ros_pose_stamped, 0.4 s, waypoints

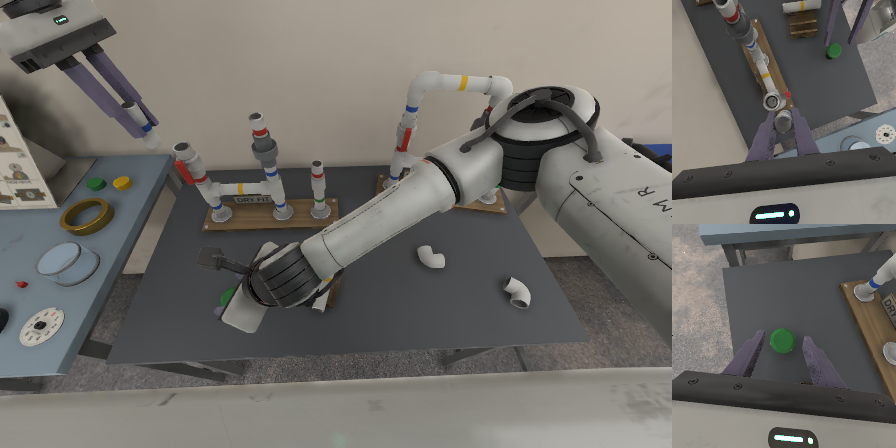R 327 194 86, 22 57 -79, 94 -35 0, 65. L 568 334 303, -7 -25 -97, -97 25 1, 25. Base. Head -2 54. Camera 143 -3 569, 58 -2 -81, -4 -100 0
right_pose: {position: {x: 0.3269, y: 0.1941, z: 0.0863}, orientation: {x: -0.777, y: -0.539, z: -0.268, w: 0.184}}
right_gripper: {position: 0.0654}
left_pose: {position: {x: 0.5685, y: 0.3336, z: 0.3026}, orientation: {x: 0.607, y: -0.784, z: 0.076, w: 0.106}}
left_gripper: {position: 0.0253}
base: {forward: 0.0000, left: 0.0000, turn_left: 0.000}
head: {pan: -0.039, tilt: 0.950}

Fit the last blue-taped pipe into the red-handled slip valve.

right_pose: {position: {x: 0.3324, y: 0.2083, z: 0.0424}, orientation: {x: -0.778, y: -0.538, z: -0.267, w: 0.183}}
left_pose: {position: {x: 0.5836, y: 0.2970, z: 0.2948}, orientation: {x: 0.606, y: -0.785, z: 0.079, w: 0.103}}
left_gripper: {position: 0.0000}
